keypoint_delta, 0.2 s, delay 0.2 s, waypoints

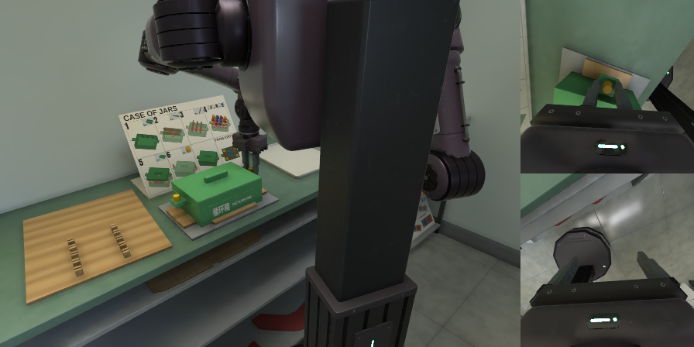R 267 544 905, 0 100 0, 95 0 32, 110. L -48 462 1002, 0 100 0, 81 0 -59, 29. Base. Camera 1349, -2 43 90, 100 4 0

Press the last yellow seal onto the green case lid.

R499500499501500501501499501 L500480499500500502500500502 B500500500
